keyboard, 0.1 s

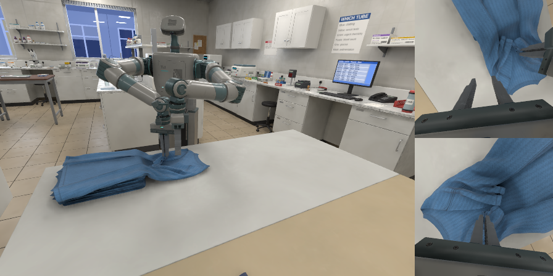R -200 489 941, 3 100 -6, -98 4 21, 6. L -112 380 777, 0 100 0, -16 0 99, 46. Base. Camera 555, 1 38 92, 100 -4 0

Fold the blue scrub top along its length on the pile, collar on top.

R> a1 r5 w4 k1 L> a1 w1 e1
